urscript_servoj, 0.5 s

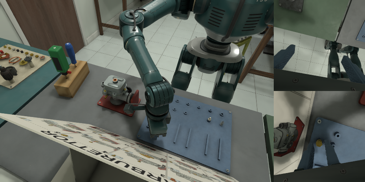R joints 85 25 -98 66 -90 79 -77, 572 -165 35, 0 0 -100, -88 -48 0, 25. L joints 140 77 -108 114 -67 113 -140, 331 366 307, 0 0 -100, 0 -100 0, 110. Torso joints 356. Base. Camera 861 -113 563, -63 -25 -73, -37 93 0
servoj([1.4858, 0.4437, -1.7028, 1.1603, -1.5789, 1.3862, -1.3496]) # right
rq_move(197) # right
servoj([2.4459, 1.3459, -1.8868, 1.9885, -1.1614, 1.9805, -2.4421]) # left
rq_move(0) # left
set_torso([0.356])
set_base([0.000, 0.000, 0.0000])

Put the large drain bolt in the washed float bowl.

servoj([1.4698, 0.4395, -1.7076, 1.1510, -1.5860, 1.3707, -1.3531]) # right
rq_move(255) # right
set_base([0.000, 0.000, 0.0001])
